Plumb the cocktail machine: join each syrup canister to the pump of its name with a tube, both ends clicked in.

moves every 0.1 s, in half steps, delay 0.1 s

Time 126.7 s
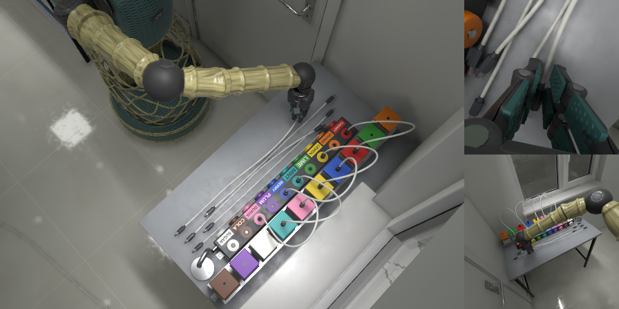C573 R549893412508597479410516541014e441783391

R492464474477452502500
R491468473476452501500
R491470470475454496500
R492472469475454494500
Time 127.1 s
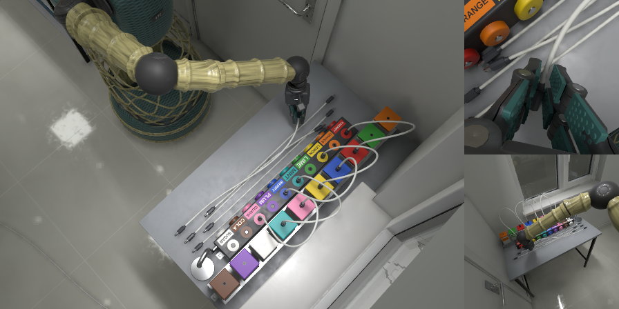C573 R547886406516593466402519504014e436775391

R491474464472454491500
R490478463469456488500
R490480463468460484500e461472488
R491482462467464482500
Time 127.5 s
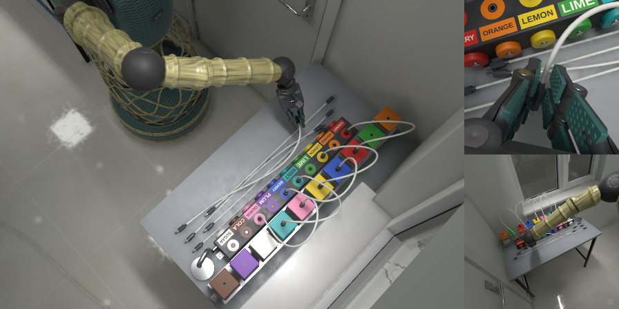C573 R545880399536582456408523468014e427767389

R491486462464468479500
R493486460461472476500
R494488459457478475500
R496490457454484475500
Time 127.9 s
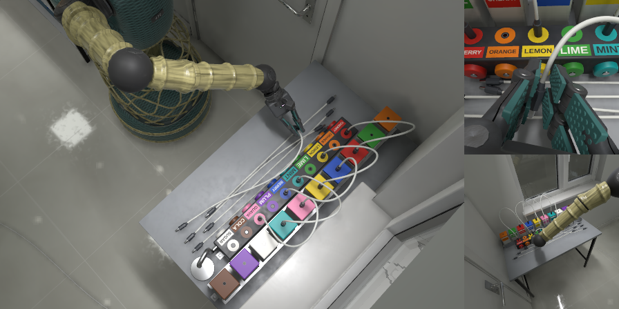C573 R543877390558561447422523442014e422766386

R496494457453490473500
R496494457451496475500
R500498456448500477500e541538505
R504502458450502479500e552540514
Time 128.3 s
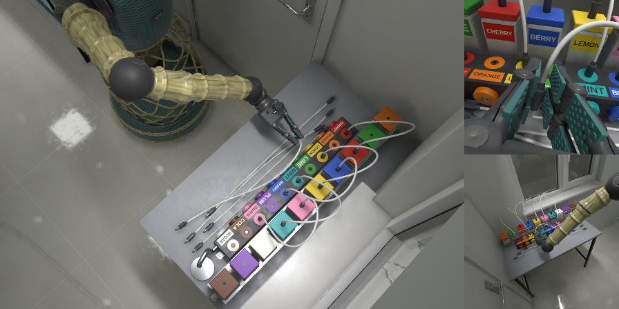C573 R542876381571529435430514430014e426773384

R511510462457504483500e555544517
R518512461465506489500
R537510454479504495500
R551502446
